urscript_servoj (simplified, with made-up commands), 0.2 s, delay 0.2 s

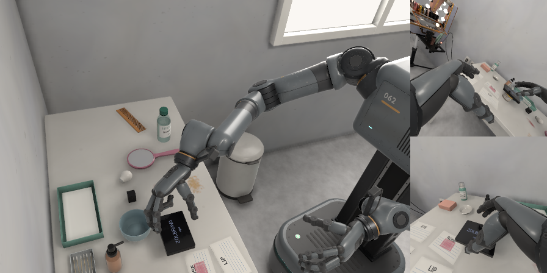R joints 43 40 -34 85 54 -47 52, 737 -121 100, 10 62 -78, 99 -8 6, 84, tips 17 -4 124, 28 96 125, 6 98 125, -13 40 66. L joints -22 15 -37 132 -40 -39 118, 480 75 108, 65 -69 -32, -73 -69 0, 96, tips 17 13 122, 29 -106 124, 6 -107 125, -18 -107 121. Torso joints 460. Camera 971 305 838, -42 -61 -68, -86 50 8
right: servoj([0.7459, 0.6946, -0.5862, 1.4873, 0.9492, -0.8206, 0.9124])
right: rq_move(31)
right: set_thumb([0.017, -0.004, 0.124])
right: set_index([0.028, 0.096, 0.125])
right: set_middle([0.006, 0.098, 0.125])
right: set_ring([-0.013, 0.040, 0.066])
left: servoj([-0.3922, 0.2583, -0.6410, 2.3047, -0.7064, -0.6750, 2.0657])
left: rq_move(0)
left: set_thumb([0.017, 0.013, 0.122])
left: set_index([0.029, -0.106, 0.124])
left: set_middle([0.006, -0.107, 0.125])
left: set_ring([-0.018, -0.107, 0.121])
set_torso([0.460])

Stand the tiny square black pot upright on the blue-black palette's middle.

right: servoj([0.7915, 0.7551, -0.5556, 1.3846, 1.0499, -0.8702, 0.7995])
right: rq_move(123)
right: set_thumb([0.017, 0.015, 0.124])
right: set_index([0.026, 0.082, 0.125])
right: set_middle([0.006, 0.078, 0.125])
